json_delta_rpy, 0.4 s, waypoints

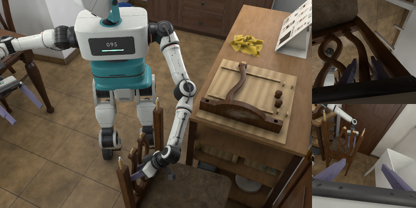R 436 -347 1035, 52 67 -53, 85 -45 27, 128. L 573 67 733, -10 -67 -74, 85 -44 28, 50. Base. Camera 1215 184 1880, -69 0 -73, 3 100 -3

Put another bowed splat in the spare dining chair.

{"left": {"position": {"x": 2.2, "y": 18.9, "z": 20.0}, "rotation": {"roll": 0.3, "pitch": -0.2, "yaw": 0.7}}, "base": {"forward": -0.2, "left": 0.0, "turn_left": 0.0}}
